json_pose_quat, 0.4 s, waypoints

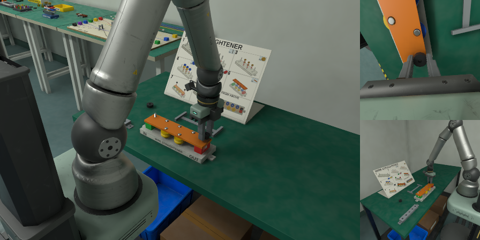R 415 -30 75, 0 0 -100, 99 -12 0, 27. Base. Camera -244 -451 627, 66 53 -54, 63 -77 1
{"arm": {"position": [0.415, -0.030, 0.075], "rotation": [0.000, -0.748, -0.663, -0.001], "gripper": 0.027}, "base": [0.000, 0.000, 0.000]}

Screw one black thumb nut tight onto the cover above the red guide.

{"arm": {"rotation": [-0.001, -0.961, -0.277, -0.001], "gripper": 0.000}}
